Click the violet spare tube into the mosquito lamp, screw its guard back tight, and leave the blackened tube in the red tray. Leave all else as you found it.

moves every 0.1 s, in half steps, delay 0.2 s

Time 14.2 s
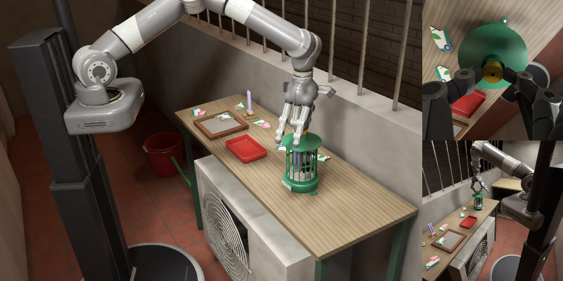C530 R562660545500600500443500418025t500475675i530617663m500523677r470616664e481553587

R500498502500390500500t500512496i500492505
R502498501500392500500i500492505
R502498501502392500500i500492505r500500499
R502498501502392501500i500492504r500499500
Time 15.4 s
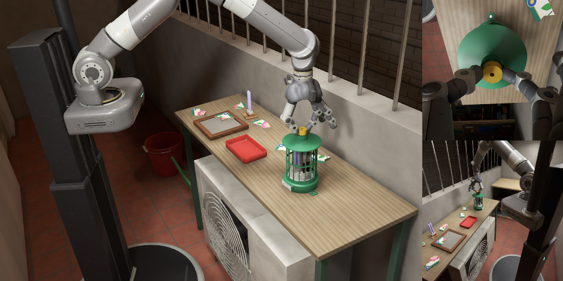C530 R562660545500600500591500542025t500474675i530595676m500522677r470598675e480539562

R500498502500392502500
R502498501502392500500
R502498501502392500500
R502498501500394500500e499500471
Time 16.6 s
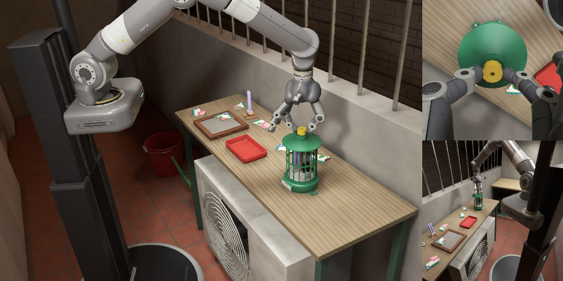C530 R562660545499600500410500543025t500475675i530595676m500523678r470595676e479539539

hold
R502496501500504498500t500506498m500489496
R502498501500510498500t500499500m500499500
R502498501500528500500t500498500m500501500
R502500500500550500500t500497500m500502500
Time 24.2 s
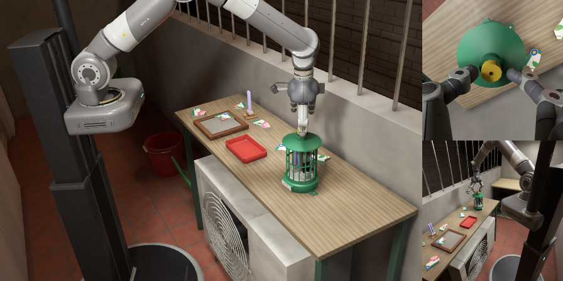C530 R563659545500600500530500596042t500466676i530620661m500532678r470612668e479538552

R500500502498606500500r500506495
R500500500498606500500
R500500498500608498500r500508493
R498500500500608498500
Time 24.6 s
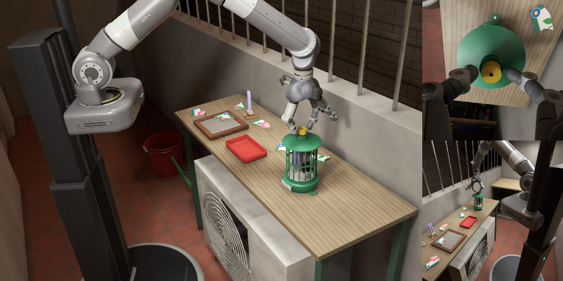C530 R563659545500600500591500542042t500466676i530624657m500532678r470616664e480539561

R498500500500606500500
R500500500500606500500
R500500500500606500500
R500500500500608500500e503522545
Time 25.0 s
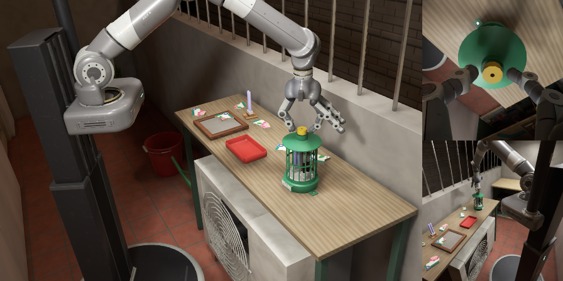C530 R562659545500600500592500461042t500466676i530624657m500532678r470624658e480541569

R500500500500606500500
R500502500500606500500
R500500498498606500500
R500500498498608500500
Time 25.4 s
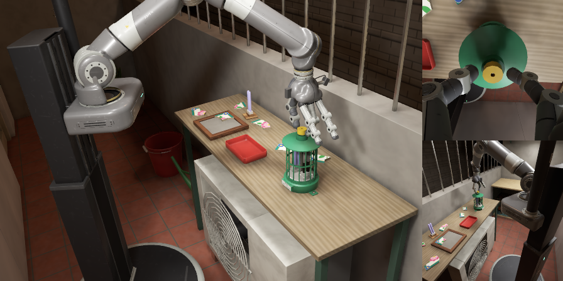C530 R562659545500600500542500409042t500466676i530624657m500532678r470624657e481546578

R500500500500608498500t500504500m500496500
R500500500500606498500t500512500m500488500
R500500500500598500500
R500502500500556500500t500502500m500498500
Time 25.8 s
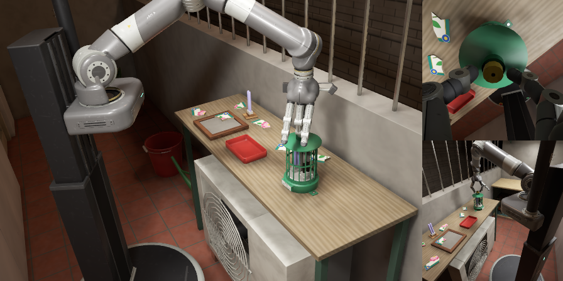C530 R563659545500600500451500413041t500467676i530624657m500531678r470624657e481551586

R500500502500510500500t500504498i500497503m500492497r500497503
R498500500500476500500t500509496i500493506m500482493r500493506e500498498
R500500500500452500500t500513495i500493506m500478491
R500500502500424500500i500492506m500480492r500492506
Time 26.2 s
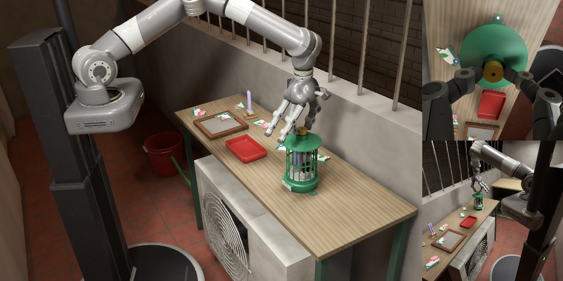C530 R563659545500600500418500442028t500474676i530624657m500525678r470624658e481555589

R500500500500402500500t500513496i500492506m500478492r500492506
R500498500500392500500t500512496i500492506r500492506
R500498500500392500500i500492505r500492505
R500498500500394500500i500492505m500479492r500492505
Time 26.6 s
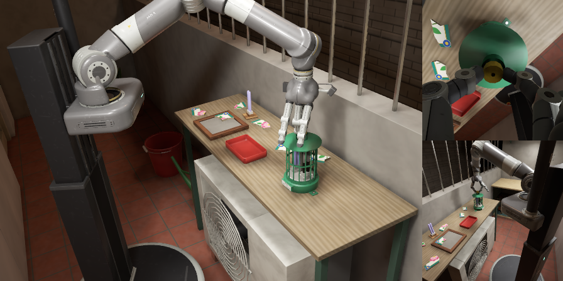C530 R562660545500600500460500408024t500476675i530615665m500523677r470614665e481551585

R500498500500392502500i500492505r500493504
R502498501500392502500i500492505r500493504
R502498501502392500500e498482468
R502498501502392500500r500495502
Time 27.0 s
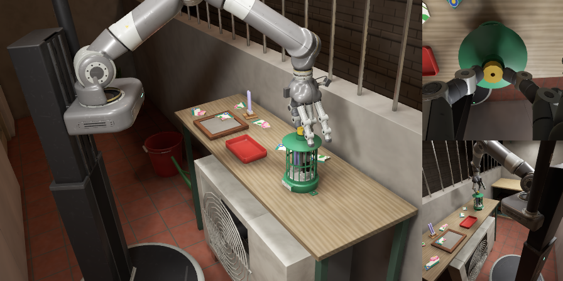C530 R562660545500600500542500409024t500475675i530605672m500523677r470605672e480545576

R502500501500394500500
R502498501500394500500t500513496r500496501
R500498502500392500500m500480493r500496501
R502500501500392500500
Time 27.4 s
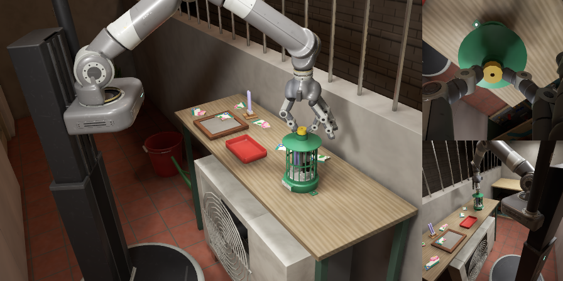C530 R562660545500600500595500470024t500475675i530599675m500522677r470598675e480541568

R502500501500392500500
R500500502500392500500
R500500502500394502500
R502500501500394502500
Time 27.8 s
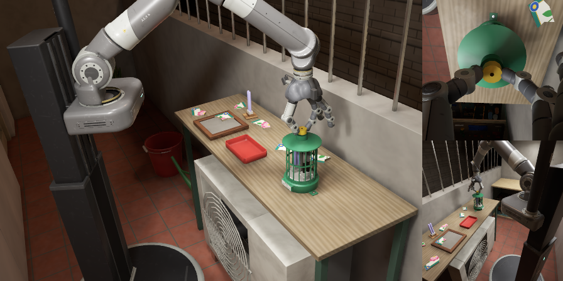C530 R562659545500600500586500551024t500474675i530599675m500522677r470594676e479538559

R502500501502392500500e498500469
R502500501502392500500
R502500501500394500500
R502500501500394500500
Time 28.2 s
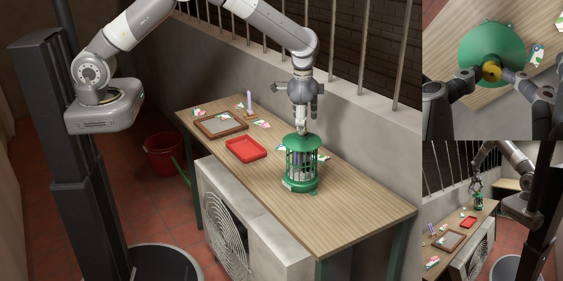C530 R562659545500600500520500598024t500474676i530599675m500522677r470594676e479538551

R502500501500392500500
R502500501500392500500
R502498501500400500500
R502496501500440500500
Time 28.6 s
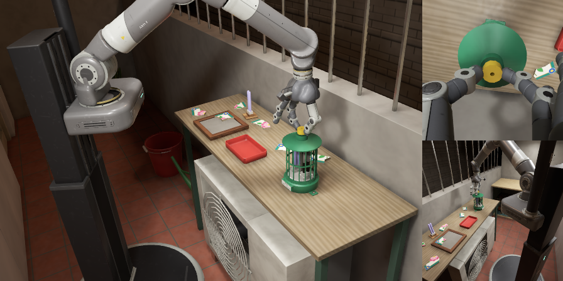C530 R562659545500600500440500580024t500475675i530599675m500522678r470594676e478538544

R502494501500480500500
hold
hold
R502496501500506500500t500510497m500484494
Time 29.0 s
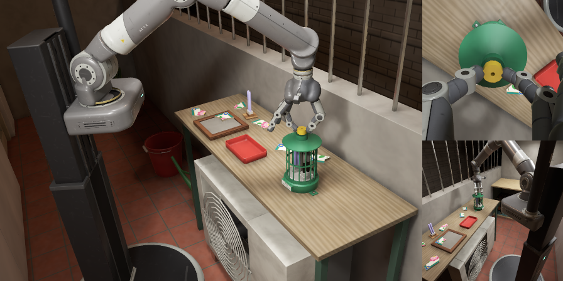C530 R562659545500600500410500543024t500475675i530599675m500523678r470594676e478538539

R502498501500512500500t500503499m500494498
R502500501500528500500t500499500m500501500
R500500502500550500500t500498500m500501500
R500502502500578500500t500496500m500502500
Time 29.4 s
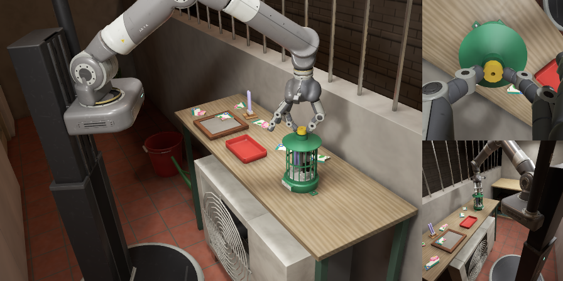C530 R562659545500600500411500546025t500475676i530599675m500524678r470594676e478539540

R500502502500600500500t500495500m500503500
R498502500500606500500t500492500i500512492m500507500r500513493
R498500499500608500500i500519488m500505500r500522488e502496539
R498500499500608500500t500496500i500519487
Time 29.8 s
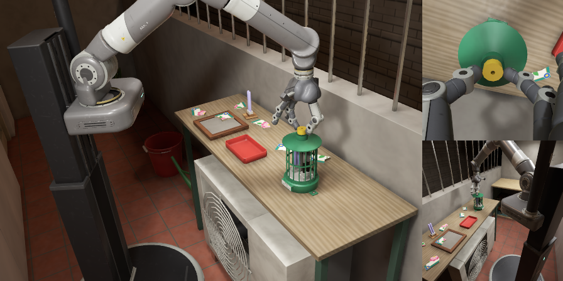C530 R563659545500600500449500586032t500471676i530599675m500527679r470594676e479538544

R500500500500608500500i500513490r500513492
R500500500500608500500r500510492
R500500498498606500500i500505496r500508493
R498500500498606500500r500506495
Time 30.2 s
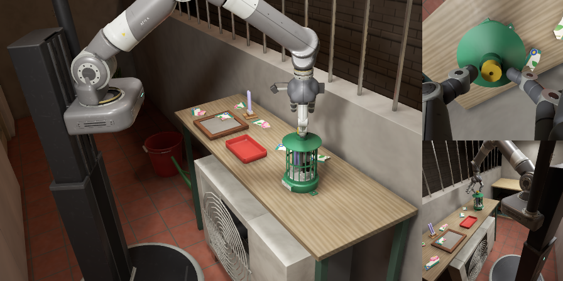C530 R563659545500600501530499595043t500466676i530618663m500532679r470616664e479538552

R499500502500608500500i500505496
R500500500500608500500i500504496e502508541
R500500498500606500500
R498502500500606498500
